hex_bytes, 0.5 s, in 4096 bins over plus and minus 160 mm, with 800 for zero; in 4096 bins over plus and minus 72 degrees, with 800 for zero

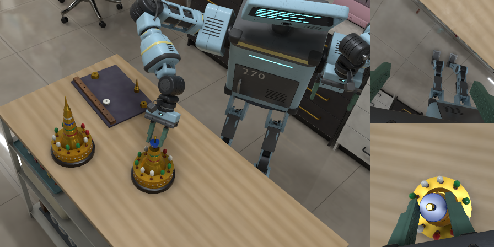R -3 1156 1012, -21 85 -48, -91 1 41, 36. L 560 928 1033, 0 100 0, -94 0 34, 110. Base. Camera 1356, 6 72 69, 100 -9 0

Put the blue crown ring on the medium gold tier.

77F8038D57F77F47FAFFF800800800800800800000800800800
